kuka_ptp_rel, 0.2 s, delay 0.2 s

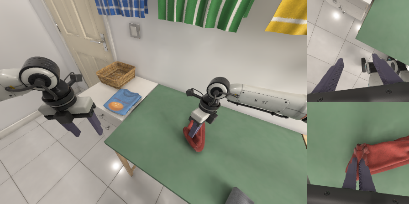R joints 77 47 -89 104 -92 82 17, 425 -188 855, -10 11 -99, 62 -77 -15, 7. L joints 84 62 -80 122 -90 95 65, 380 253 948, 0 0 -100, 7 -100 1, 76. Torso joints 370. Base. Head 0 45. Camera 151 0 1342, 71 0 -71, 0 -100 0

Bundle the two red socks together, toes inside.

R: PTP_REL {A1 -0.24, A2 -1.17, A3 0.70, A4 -6.61, A5 2.86, A6 1.76, A7 -9.88}
R: GRIP(4.4)
L: PTP_REL {A1 0.01, A2 -0.01, A3 0.01, A4 0.04, A5 0.00, A6 0.02, A7 0.05}
